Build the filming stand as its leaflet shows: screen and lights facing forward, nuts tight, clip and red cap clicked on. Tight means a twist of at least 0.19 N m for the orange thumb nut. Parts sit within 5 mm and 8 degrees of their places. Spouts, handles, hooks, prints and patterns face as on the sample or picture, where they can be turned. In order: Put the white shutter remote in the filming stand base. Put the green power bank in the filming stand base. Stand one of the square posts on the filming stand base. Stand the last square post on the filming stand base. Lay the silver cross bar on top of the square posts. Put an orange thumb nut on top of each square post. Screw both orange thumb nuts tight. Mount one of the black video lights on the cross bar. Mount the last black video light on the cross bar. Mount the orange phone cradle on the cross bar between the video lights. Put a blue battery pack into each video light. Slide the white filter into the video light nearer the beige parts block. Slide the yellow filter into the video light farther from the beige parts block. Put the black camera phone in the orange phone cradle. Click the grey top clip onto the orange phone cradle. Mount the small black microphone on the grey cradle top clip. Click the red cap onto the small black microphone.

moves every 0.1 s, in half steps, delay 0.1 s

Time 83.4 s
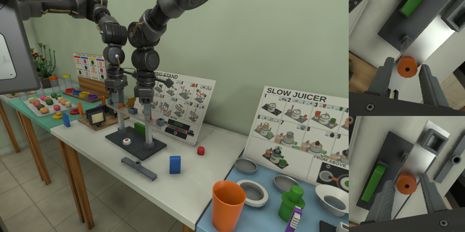C524 R472570409500600500515500401039e505466370 L436570439500600500489500401039e407469482

R500498500500376500500 L498500499502376501500e499508502
R498500499500376500500 L499500497500376500500
R500500500500376500500 L501500498500376500500
R500498500500376500500e491484505 L502498501500376500500e500506504
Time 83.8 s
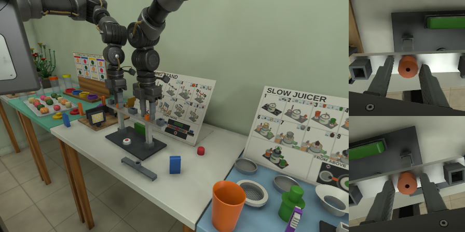C524 R472570409500600500583500444039e502460372 L436570439500600500566500425039e406471483

R500498500500374500500 L500500500500374500500
R501500498500374500500e503502499 L500500500502374501500
R500500500500376500500 L498500499500376500500
R500500500500376500500e503506499 L500500500500376500500
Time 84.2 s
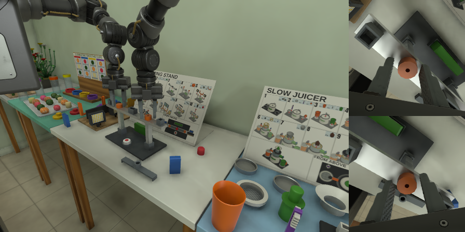C524 R472570409500600500597500523039e500458373 L436570439500600500600500498039e405473483

R500500500500376500500e500502500 L500500500500376500500
R500500500500378500500 L500500500500376500500
R500498500500376500500e500502500 L501498498500376500500e499506502
R500498500500376500500 L498500499500376500500e502496501
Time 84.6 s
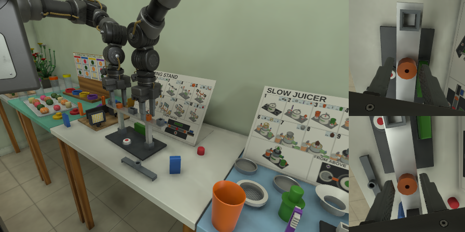C524 R472570409500600500549500587039e500458373 L436570439500600500569500572039e405475484

R500500500500376500500e497494501 L498500499500376500500e506482496
R501500498498376499500 L500500500500376500500
R500500500498400499500e481480511 L500498500500400500500
R497498501500444500500 L500498500500444500500
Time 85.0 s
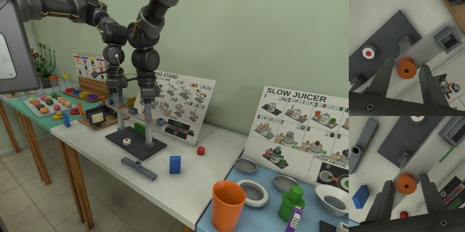C524 R473570409500600500469500595039e499457374 L436570439500600500493500600039e405474483

hold
hold
R501500498500502500492 L501500498500502500492
hold
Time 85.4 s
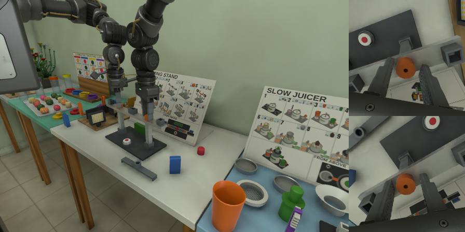C524 R472570409500600500447500585039e498455375 L436570439500600500469500595039e405474483

hold
R500500500500500500492 L498500499500500500492
L500500500
R500500500500500500492 L500500500500500500492
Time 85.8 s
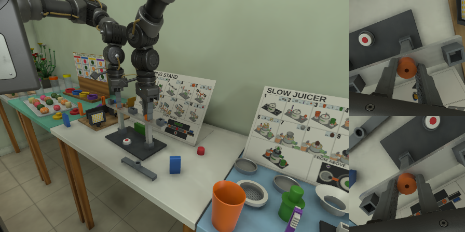C524 R472570409500600500447500585027e498455375 L436570439500600500470500595027e405475483

hold
hold
R500500500500524500500 L500500500500524500500
R500500500500568500500 L500500500500568500500e504490497
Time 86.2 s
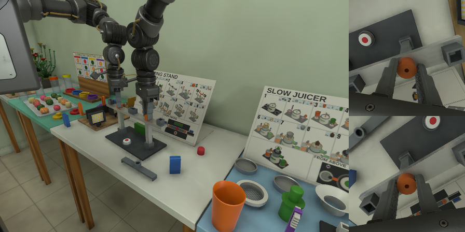C524 R472570409500600500448500585027e498455375 L436570439500600500470500595027e405475483

R500500500500606500500 L500500500500606500500
R501500498500622500500 L500500500500622500500
R501500498500624500500 L500500500500624500500e504486497
R500500500500624500500 L498500499499624502500
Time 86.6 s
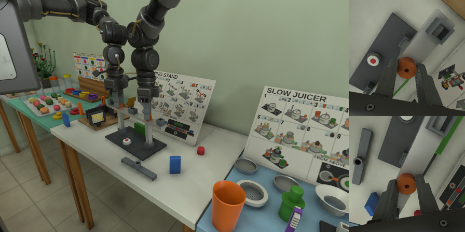C524 R472570409500600500513500599027e501458373 L436570439500600500537500593027e405473483

R500500500500624500500 L498500499500624500500
R500500500500624500500e513520491 L498500499500624500500
R501500498500624500500 L498500499499624502500
R498500499500624500500 L498500499501626503500e507488495
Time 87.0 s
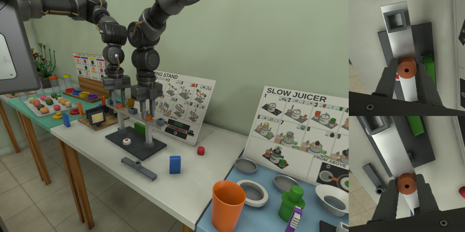C524 R472570409500600500582500558027e504463371 L436570439501600500593499536027e406471483

R498500499500626500500 L498500499501626503500
R498500499500624500500 L498500499501624503500e507486495
R499500497500624500500 L498500499501624503500
R498500499500624500500 L497500501499624502500e509484491
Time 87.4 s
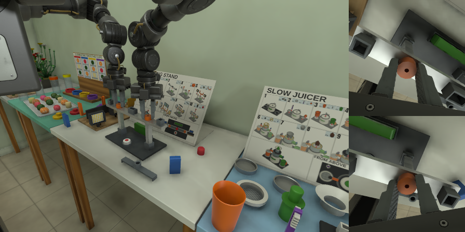C524 R472570409500600500598500479027e506468369 L436570439501600500589500455027e407469482

R500500500500624500500 L497500501499624502500
R500500500500626500500 L497500501502624501500
R500500500500624500500e507520495 L496500498502624501500
R498500499501624498500e504508500 L497500501502626501500
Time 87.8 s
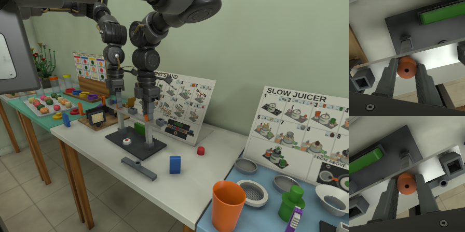C524 R472570409500600500550500413027e508474368 L436570439501600500528500404027e407466481

R498498499501624498500e499496502 L497500501501626503500
R498498499501624498500 L497500501501624503500
R500498500500626500500e499504502 L497500501502624501500e509484491
R500500500500624500500e501496503 L497500501502624501500
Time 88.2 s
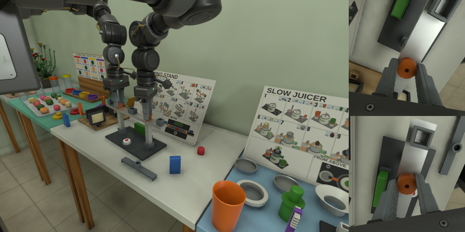C524 R472570409500600500470500404027e508475367 L436570439501600500448500415027e408464480

R500498500500624500500 L499498502502626501500
R500500500500624500500e499496502 L499498502502626501500e499502502
R500500500500626500500e502498501 L499498502500624500500
R500498500498626499500 L499498502500624500500
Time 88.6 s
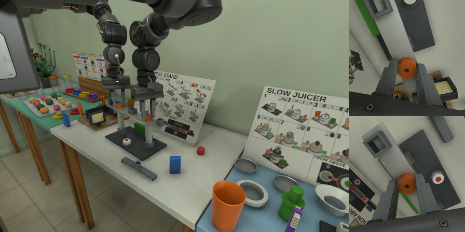C524 R472570409499600500410500457027e509476367 L436570439500600500402500481027e410463479

R500498500498626499500e502516501 L499498502500626500500
R500500500498624499500e498502504 L499498502500626500500
R500500500500598500500 L497498501500602500500
R500498500501556498500 L498498499500560500500
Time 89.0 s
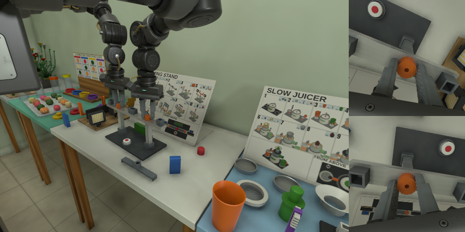C524 R472570409499600500407499537027e509477367 L436570439500600500418500557027e410462479

hold
R500498500
hold
R500498500498498499490 L498498499500504500490
R500498500498496499500 L498498499500500500500
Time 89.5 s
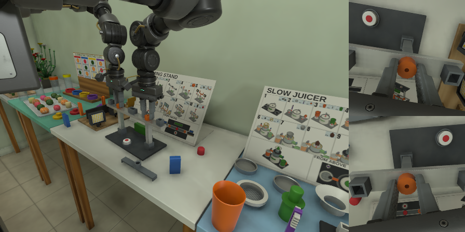C524 R472570409500600500414500551027e509477367 L436570439500600500428500569026e410461478

R500498500500492500500 L498498499500498500500
hold
L498498499500498500500
hold
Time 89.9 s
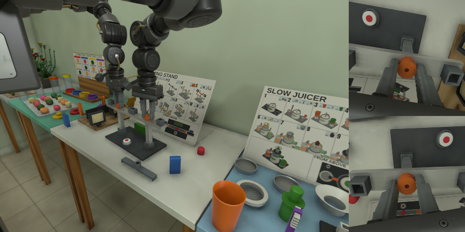C524 R472570409500600500412499548027e509477367 L436570439500600500427500568026e410461478

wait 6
R498496499
hold
hold
hold
L498498499499506502500
L498498499501512503500
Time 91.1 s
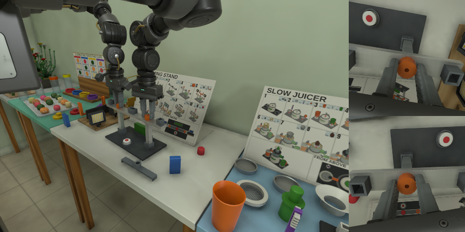C524 R472570409500600500412500548027e509476367 L436570439501600500427500568026e410461479

L498498499502512501500
hold
hold
R500498500500500500512
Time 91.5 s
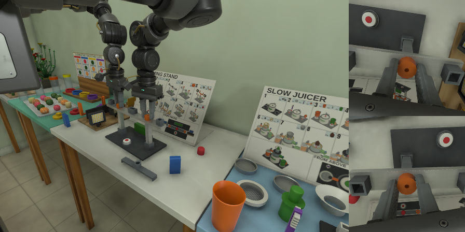C524 R472570409500600500412500548027e509477367 L436570439500600500429500571026e410461479

hold
hold
hold
R498500499500492500500e498488504
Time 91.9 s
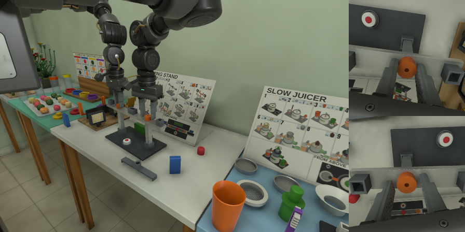C524 R472570409500600500412500548039e509476367 L436570439500600500429500571026e410461478

R498500499500454500500e496484505
R498498499500412500500
R498498499498384499500
R498500499498378499500e494474508
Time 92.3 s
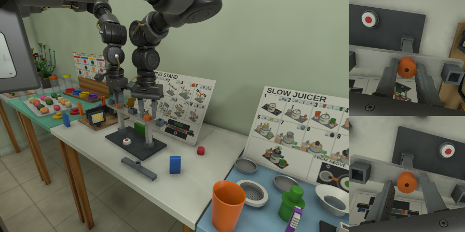C524 R472569409500600500401500512039e508474367 L436570439500600500429500571026e410461478

R500500500500376500500
R500500500500376500500
R500498500500374500500e489472508
R498498499500376500500
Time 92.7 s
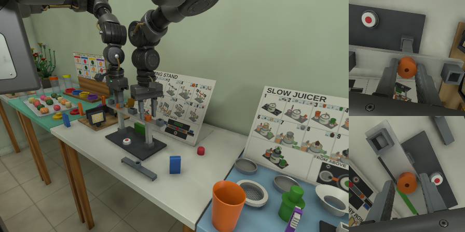C524 R472570409500600500424500436039e507470369 L436570439500600500430500571026e410461478

R497498501500376500500
R498500499500376500500e486474511
R500500500500376500500
R500498500500376500500
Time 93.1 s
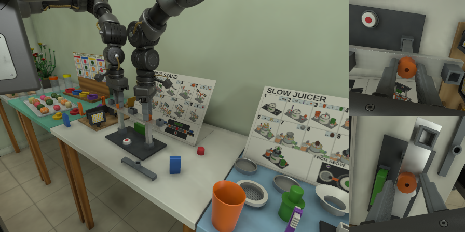C524 R472570409500600500496500400039e504465371 L436570439500600500430500571026e410461478

R498500499500376500500e484474510
R500498500500374500500
R500500500500376500500
R500498500500376500500e494492504
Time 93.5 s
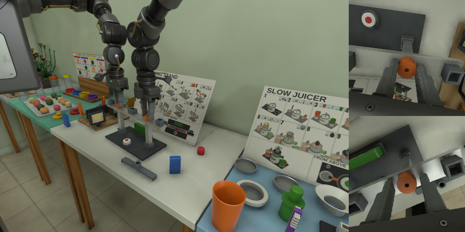C524 R472570409500600500571500430039e501459372 L436570439500600500430500571026e410461478

R498500499500376500500
R498498499500376500500e504504497
R500500500500376500500
R500500500500376500500e503508499
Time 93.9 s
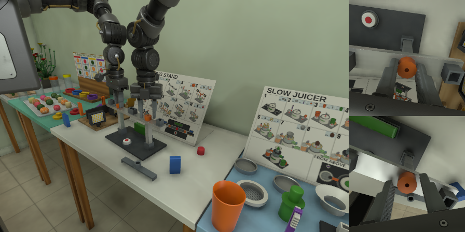C524 R472570409500600500600500504039e500458373 L436570439500600500430500571026e410461478

R500500500500376500500
R497498501500376500500e500500500
R500498500500376500500e500502500
R500498500500376500500
